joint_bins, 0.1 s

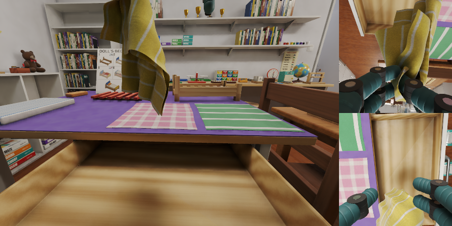R joints 140 54 -76 101 118 -97 -100, 436 -48 1040, 0 0 -100, -100 0 0, 40, tips 0 -29 145, 12 28 146, -12 28 147. L joints 122 90 -68 119 -43 61 57, 422 94 1061, 0 -70 -71, 100 1 -1, 0, tips 0 7 146, 12 -2 147, -12 -2 147. Torso joints 368. Base. Head 3 17. Camera 186 5 935, 95 5 -30, 5 -100 0

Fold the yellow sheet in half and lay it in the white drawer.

128 128 128 128 128 128 128 83 128 128 128 128 128 128 128 128 128 128 128 128 128 128 128 128 0 128 128 128 128 128 128 128 128 128 128 128 128 128 128 128
